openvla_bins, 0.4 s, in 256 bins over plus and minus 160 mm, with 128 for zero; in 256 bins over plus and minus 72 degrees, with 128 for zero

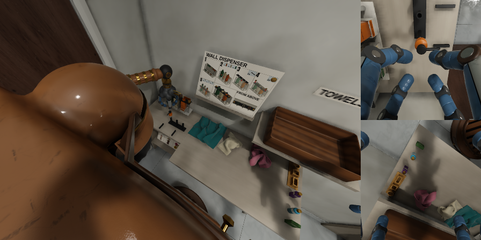R 642 347 337, 0 60 80, -70 -57 42, 195, tips 0 -110 179, 109 0 179, 0 109 179, -109 0 179. L -88 -123 956, 0 60 80, 20 78 -59, 43, tips 0 31 179, 32 0 179, 0 -31 179, -31 0 179. Base. Head 45 53. Camera 946, 0 -60 -80

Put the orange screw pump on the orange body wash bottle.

128 128 128 128 128 128 255 128 128 128 128 128 128 128 128 128 128 128 128 128 138 139 129 128 127 57 128 128 128 128 128 128 128 128 128 128 128 128 128 128 128 128 128
